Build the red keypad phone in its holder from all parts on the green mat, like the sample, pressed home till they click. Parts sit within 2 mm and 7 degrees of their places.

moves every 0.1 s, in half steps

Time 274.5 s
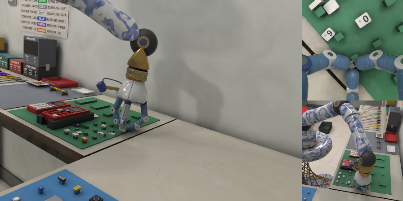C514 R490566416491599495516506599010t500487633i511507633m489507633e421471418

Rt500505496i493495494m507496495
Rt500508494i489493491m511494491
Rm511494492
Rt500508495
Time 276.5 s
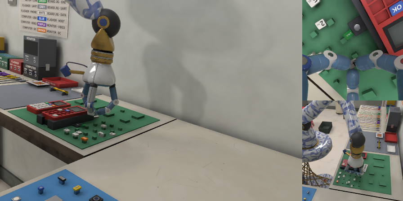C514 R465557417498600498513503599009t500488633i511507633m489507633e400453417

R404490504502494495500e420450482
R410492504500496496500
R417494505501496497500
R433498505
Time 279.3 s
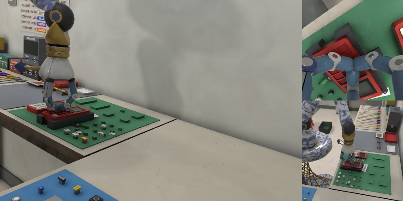C514 R439558418501600499509501600000t500493634i507504635m493505634e379441410

R500506500t500504497i495497496m504498497e499506509
R500508500t500504497m504497497
R500510500t500508495i490494493m509495493
R500512500t500511492i486492489m513492489
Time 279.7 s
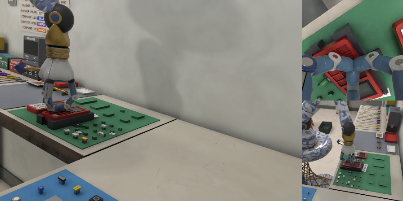C514 R439559418501600499509501600000t500494633i507504634m493505633e379441411

Rt500512492i485491488m514491488
R500510500m513492489
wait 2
R500498500
R502490499t500510493m512492490
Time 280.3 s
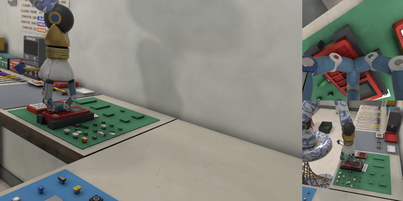C514 R439559418501600499509501600000t500495633i506504633m494504632e379441411

R511484495t500505495i492494493m507495493
R523484492500498500500t500496498i501500497m498500498
R538490488t500489500i508504500m492504500
R556496483502496499500t500490501i509505501m492505501
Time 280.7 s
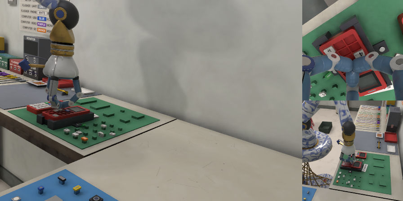C514 R444556417501600499508501600002t500490632i508504631m492504631e382441410

R571500478504494500500t500493501i507504501e553518508
R582502474504492500500t500497500e561522506
R588502471506490498500e568524501
R588502471506490498500m499500500
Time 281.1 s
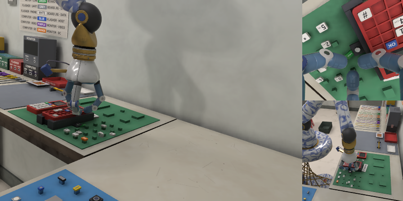C514 R461556412501600502502498600017t500483633i514508632m486509633e395446411

R582504474506490498500
R577506476504492498500
R565506479504494498500
R550506485
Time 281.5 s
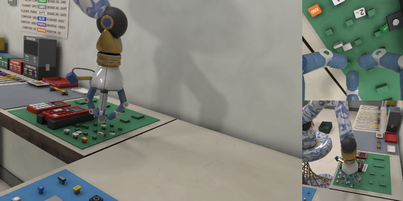C514 R477557407500600504496496600018t500483633i514508632m485508633e408452410

R535506490501498497500
R521506493
hold
hold
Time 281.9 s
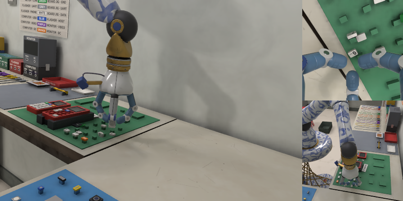C514 R482559405501600505495495600018t500483633i514508632m485508633e413454409

hold
R500508500
R501516502497498499500
R502524504493498499500
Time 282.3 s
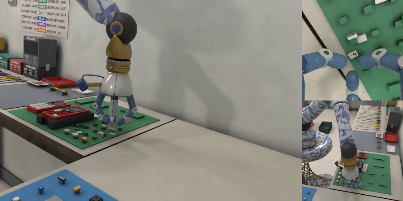C514 R482560405502600504495496600018t500483633i514508632m485508633e413455409

R502528504491498499500e503526527
R501526502493500499500e503522523
R501520502496500500500
R500512500
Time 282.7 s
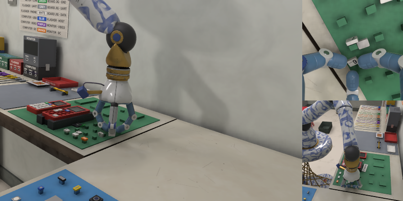C514 R483565406502600499494501600018t500483633i515508632m485508633e414459414

R502508499
hold
hold
Rt500503500i498499500m503499500
Rt500505500i496498500m505498500
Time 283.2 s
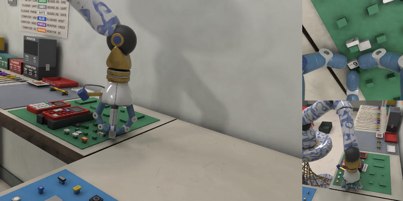C514 R483567406502600499494501600017t500483633i514508632m486508633e414460414

R500500500t500505500m505497500
Rt500502500i498499500m502499500
Rt500502498i496498497m503498497
Rt500503497i495497496m505497496
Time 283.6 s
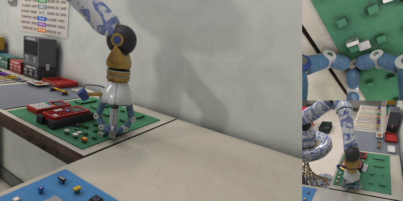C514 R483567406502600499494501600010t500487633i512507633m489507633e414460414

Ri495497497
Rt500504498i495497497
Rt500505498i494497497m506496496
Rt500505497i493496496m507496495
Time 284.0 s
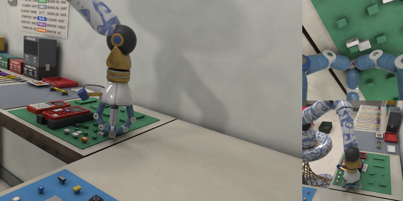C514 R483567406502600499494501600010t500487632i511506632m489506633e414460414

Rt500506497m508495495
Rt500506496i492495495m509495494
R498494501
R492486501t500507495i490495493m510494492
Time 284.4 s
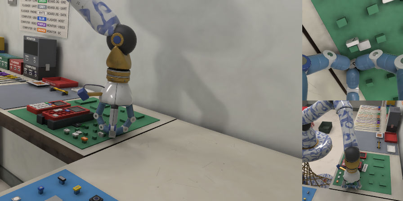C514 R483566406502600499494501600009t500487633i511506632m489506633e414459414

R477478503500502500500
R464476507500504500500t500509494i489494492m511493491
R446476512500506500500t500508494
R431476517500508500500t500507495i491495494m509494493
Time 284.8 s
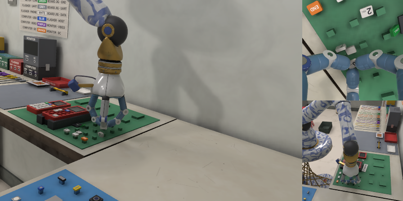C514 R475561407502600499497501600009t500487633i511506632m489506633e407453413

R421476519499510503500e434466502
R419478519499512503500t500508494i490494492m511493491e431468501
R421484519499512503500t500509493i488493491m512493490e435470495
R426486514499510503500t500510493m513492490e441472490
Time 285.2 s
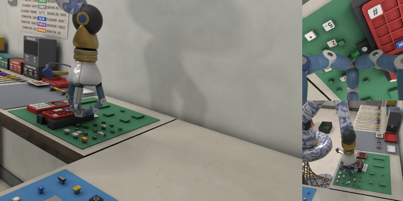C514 R458557411502600499505500600009t500487633i511506632m489506633e392445412

R438490513499506503500e453480492
R451496512499504503500
R468502507t500508494i490494492m511493491
R482502503t500507495i491495494m509494493
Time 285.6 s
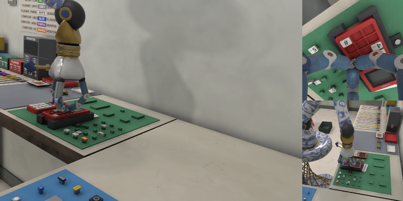C514 R447556413501600499509501600009t500487633i511506632m489506633e384442410

R492500501
hold
R500500500
hold
R500502500
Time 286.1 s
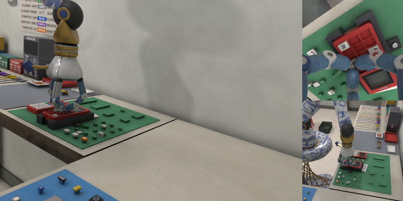C514 R446556413501600499508501600009t500487633i511506633m489506633e384442410

R503506501500502500500
R504512500
R503512501
R501510502
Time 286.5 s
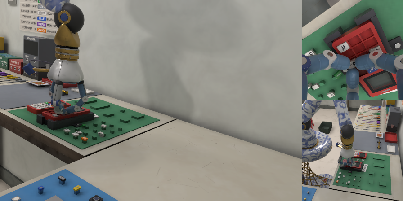C514 R447558414501600499509501600009t500487633i511506633m489506633e385443411

R500508500
Rt500505497i494496496m507495495
Rt500502499i498499499m502498499
Rt500499500i501500500m499500500
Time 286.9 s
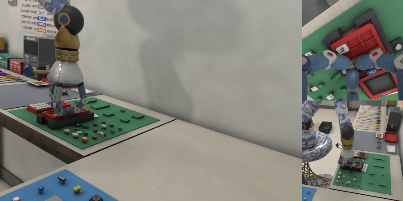C514 R447559414501600499509501600009t500487633i511506633m489506633e385443412

Rt500498500i501501500m499501500
Ri502501500m498501500
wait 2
R500498500
R500494500t500503500i497499500m503498500
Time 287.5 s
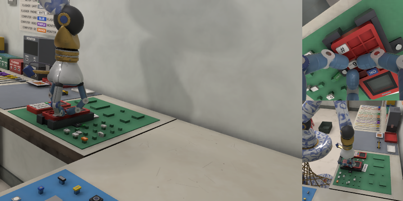C514 R447559414501600499509501600013t500485633i513507633m487507633e385443411

R500492500t500506500i496498500m505497500
R497494499i496498500
Rt500505500i496497500m505497499
Rt500505500i496497500m505497499
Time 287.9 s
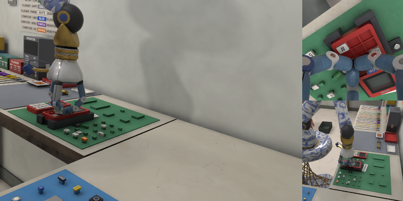C514 R446558414501600499509501600003t500491633i509505633m492505633e385442411

Rt500505500i495497500
R500502500t500502499i497499499m501499499
R500506500t500504497i496498497m505497497
R502508499t500504497i496497496
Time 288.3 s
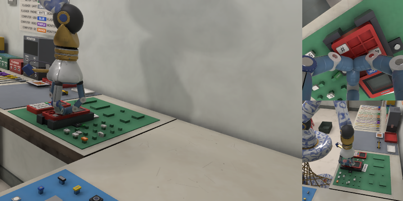C514 R447559414501600499509501600000t500493633i507504633m493505634e385443411

R500510500t500507495i492495493m509494493
R500512500t500510493i487492490m513491490
Rt500511492i486492489m514491488
hold
hold
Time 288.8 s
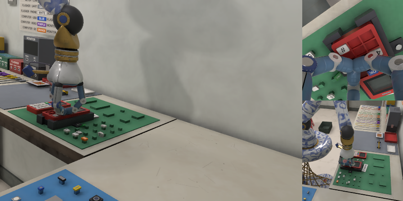C514 R447559414501600499509501600000t500494632i506503632m495505632e385443411

R498498501m513491490
R500488500t500510494
R506484493500498500500t500505495i492496493m508494493
R513482484500494500500t500496499i501501498m498500498
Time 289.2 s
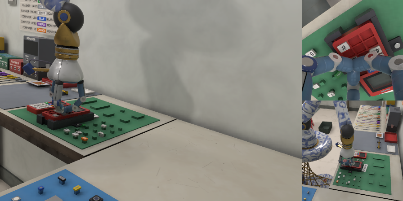C514 R447557413501600499509501600000t500494633i506503632m495504633e385442410

R524488470500488500500t500490500i508505500m491504500
R533492460500478500500t500490501m491505501e527498486
R544496444500466500500t500493501e538500482
R549498438500458500500e548500475
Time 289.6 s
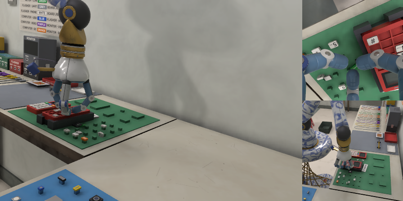C514 R454555405501600499492501600015t500484633i513507632m487508633e391441407

R551500437499456498500e549500472
R548500440499458498500e545502474
R540502450500466500500e539506479
R531504461500476500500e531506487
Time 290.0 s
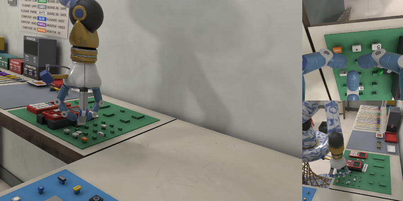C514 R464556392501600499463501593017t500483633i514508632m486509633e401442401

R521506473499486498500
R511506485
R506504493
hold
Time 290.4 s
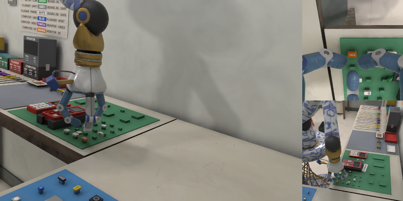C514 R467557388502600499457501590017t500483633i514508632m486509633e404443400

hold
hold
R500508500
R500516500
R501524502
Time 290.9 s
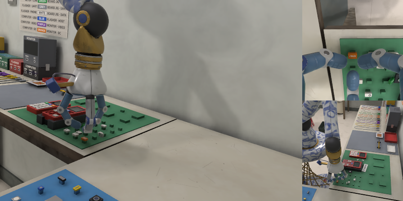C514 R467559388502600499458501591017t500483633i514508632m486509633e405444400

R503528501
R502526499
R500520500
R500512500
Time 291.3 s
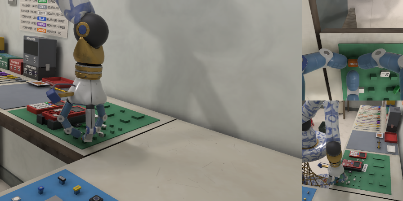C514 R468564388502600499458502591017t500483633i514508632m486509633e409446402

R500506500
R500502500
hold
Rt500503500i498499501m503498500
R500500500t500506500i496498501m505497500
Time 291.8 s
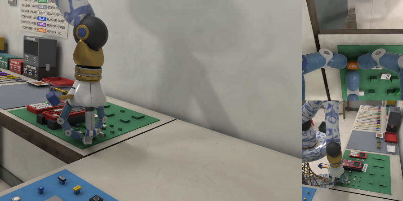C514 R468565388502600499457502590017t500484633i514508632m486509633e409446402

Ri496498500
Rt500501499i498499498m502498498
Rt500502497i495497496m505497496
hold
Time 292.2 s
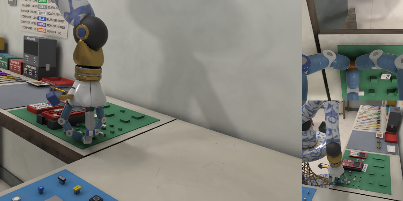C514 R468565388502600499457502590010t500487632i511506632m489506632e409446402

Rt500504498
Ri495498497m505497497
Ri494497497m506497496
Rt500505498m507496496
